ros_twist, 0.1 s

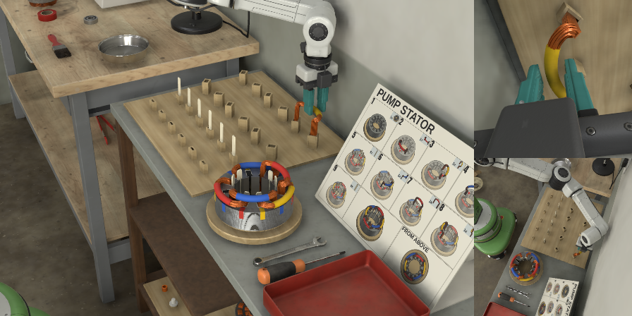R 900 -206 97, 0 0 -100, -99 11 0, 28. Base. Camera -132 -1470 1007, 44 71 -55, 84 -54 -1

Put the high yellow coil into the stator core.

twist: {linear: {x: 0.000, y: 0.000, z: 0.000}, angular: {x: 0.00, y: 0.00, z: 0.00}}
gripper: {position: 0.000}
cmd_vel: {linear: {x: 0.000, y: 0.000}, angular: {z: 0.00}}
